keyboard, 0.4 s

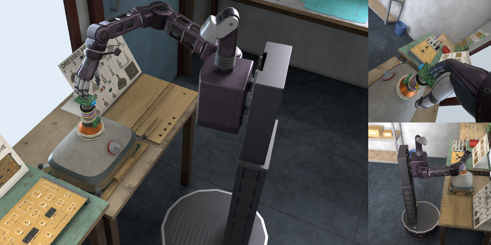R -300 1009 1197, -1 100 0, -41 0 -91, 70, tips 13 -2 105, 18 81 106, 3 81 105, -11 81 102, -23 82 89. Base. Camera 2067, 2 70 72, 100 -3 0

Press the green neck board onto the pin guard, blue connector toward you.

> d1 f11
